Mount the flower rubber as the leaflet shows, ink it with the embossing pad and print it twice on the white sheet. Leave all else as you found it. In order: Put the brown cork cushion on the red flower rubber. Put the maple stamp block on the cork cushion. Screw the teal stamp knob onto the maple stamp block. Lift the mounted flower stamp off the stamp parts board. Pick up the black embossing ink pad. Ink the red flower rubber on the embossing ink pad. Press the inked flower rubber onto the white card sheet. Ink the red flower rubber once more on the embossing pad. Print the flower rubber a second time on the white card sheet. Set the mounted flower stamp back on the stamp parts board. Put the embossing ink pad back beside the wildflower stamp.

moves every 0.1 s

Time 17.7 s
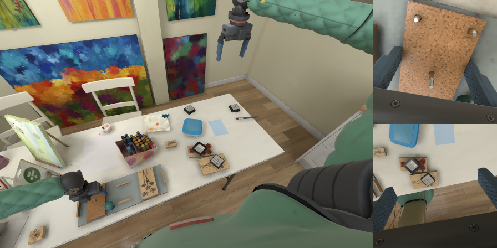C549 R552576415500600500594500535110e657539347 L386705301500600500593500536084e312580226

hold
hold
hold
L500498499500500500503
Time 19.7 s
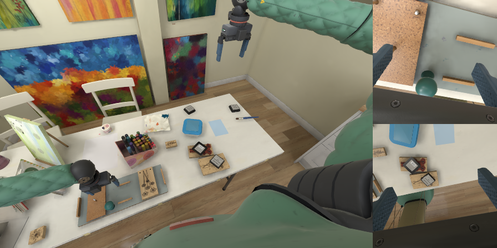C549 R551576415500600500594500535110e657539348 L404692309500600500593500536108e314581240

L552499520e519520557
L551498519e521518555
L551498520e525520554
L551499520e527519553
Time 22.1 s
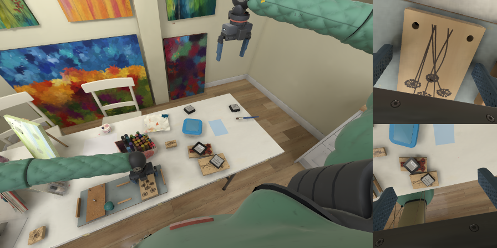C549 R551576414500600500594500535110e657539347 L446705325500600500593499536108e337603281

L500499499500500500460
L500499499500500500460
L500499499500500500460
L500498499500500500460
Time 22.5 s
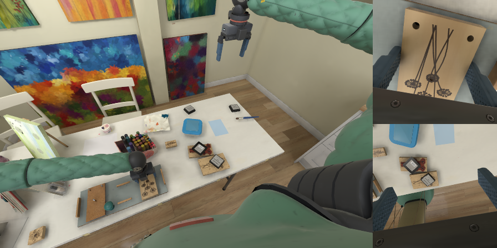C549 R551576415500600500594500535110e657539347 L446706325500600500593500536085e338604281

L500499499500500500490
L499499499500500500490
L499499498500500500490
hold
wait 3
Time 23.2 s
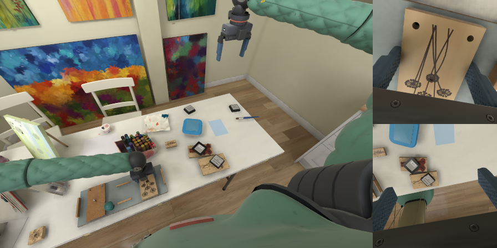C549 R551576415500600500594500535110e657539347 L446706325500600500593500536084e337604281

hold
L498489499
L494478499
L483467497e486477492
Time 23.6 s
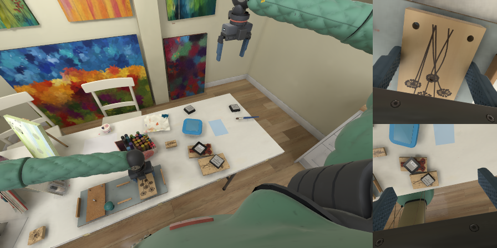C549 R551576414500600500594500535110e657539347 L445700325500600500593500536084e336602280

L471464496e479471483
L458474494e474471472
L449488493e474477464
L444496493e475479460
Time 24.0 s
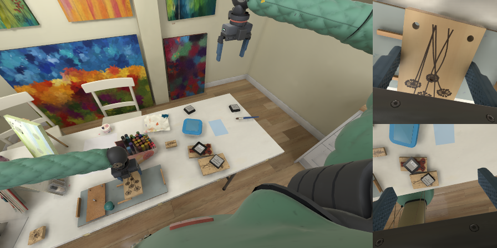C549 R551576414500600500594500535110e657539347 L427692323500600500593499536084e325590268

L447497493e479481462
L458497494e485485471
L471497496e492491482
L485498498e497496493
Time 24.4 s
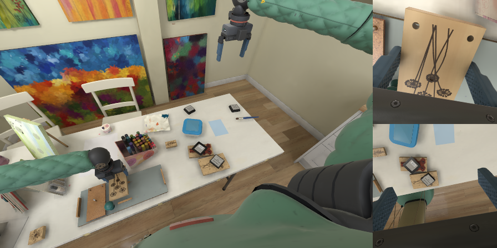C549 R552576415500600500594500535110e658540347 L411691322500600500593499536084e319584254

hold
hold
hold
L492499492
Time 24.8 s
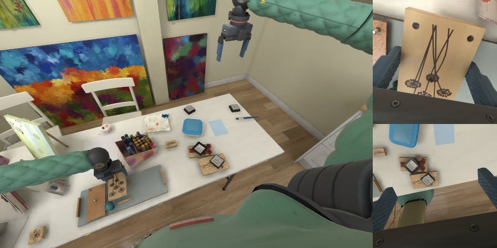C549 R552576415500600500594500535110e657539347 L411691321500600500593500536084e318583253

L482499485
L471500476
L462500470e487487458
L458500468e488484455
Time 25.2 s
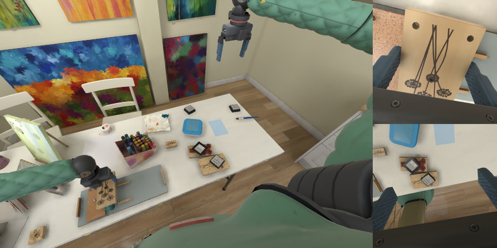C549 R552576415500600500594500535110e657539347 L398692311500600501593499536084e314580239

L460499469e491486456
L468501474e494490465
L478502483500499501500
L488505492
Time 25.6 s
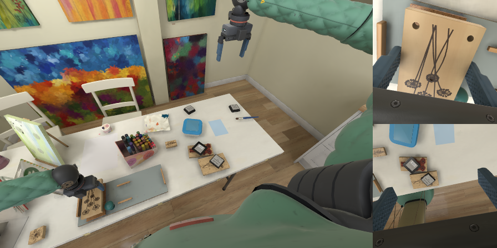C549 R552576415500600500594500535110e657540348 L386693303500600501593500537084e311575223

L495507496
L500507498
L501505499
L500502499
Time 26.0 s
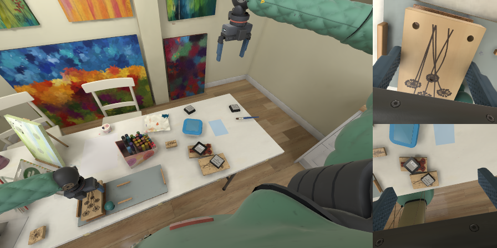C549 R552576415500600500594500535110e657539347 L385696302500600500593500537084e311576223

hold
hold
hold
L500504499
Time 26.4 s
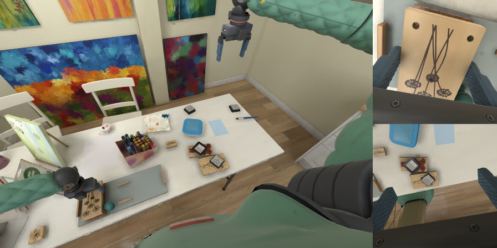C549 R552576415500600500594500535110e657539348 L385696302500600500593500537084e311576223

L500509499
L501512499
L501511499
L501509499
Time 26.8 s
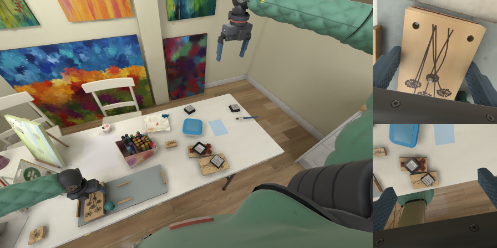C549 R552576415500600500594500535110e657539347 L385701302500600500593500537084e312579224

L500506499
hold
L500500499500500499500
hold
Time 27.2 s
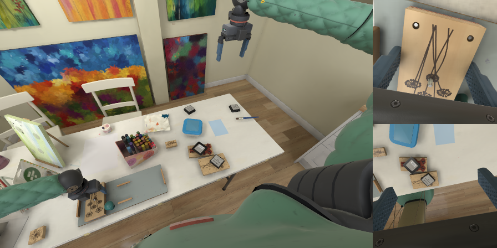C549 R552576415500600500594500535110e657539347 L385703302500600500593499537084e312580225

hold
L500499499500500500516
hold
hold
hold
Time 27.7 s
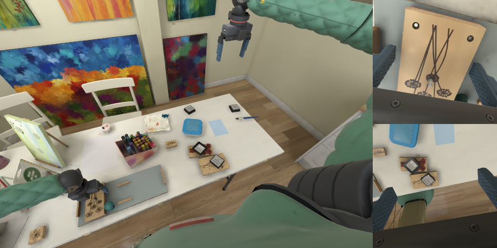C549 R552576415500600500594500535110e657539347 L385703302500600500593500537100e312580225

L500498499
L500494499
L500487499500500500507
L500479499e498490499
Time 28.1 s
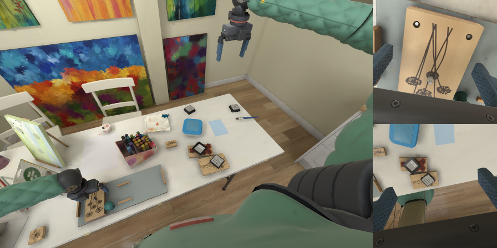C549 R552576415500600500594500535110e657539347 L385700302500600500593499537107e312579224

L500475499e498488499
L500478499500501500500
L500485499
L500492498
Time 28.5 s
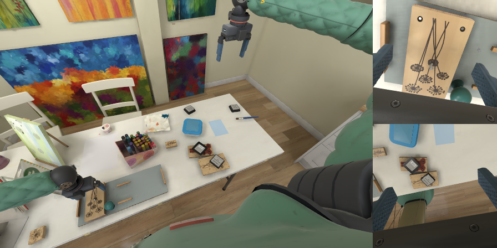C549 R552576415500600500594500535110e657540348 L385692302500600500593499536107e311575221

hold
hold
L500499500
hold
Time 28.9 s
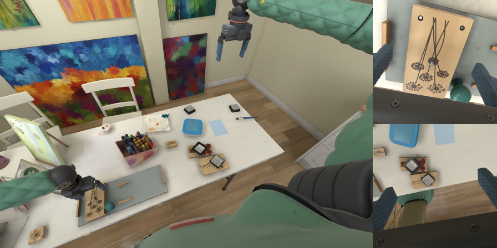C549 R552576415500600500594500535110e657540348 L385692302500600500593500536107e311574221

hold
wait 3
L502499499500497500500
L504499498500493500497
L506499496500488500500
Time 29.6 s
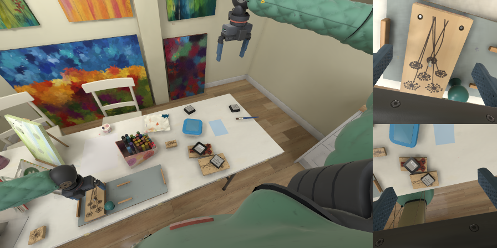C549 R552576415500600500594500535110e657540348 L386692302500600500592500540107e311575221

L508499495500484500500
L509499494500483500494
L510499494500482500493
L510499494500482500500
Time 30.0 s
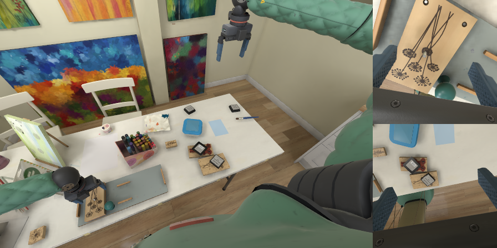C549 R552576415500600500594500535110e657540348 L390692300500600500579500561097e311577221

L509499494501482500496e501503506
L509499494501482500500e501504505
L509499494500481500496e501506504
L510499494500481500500
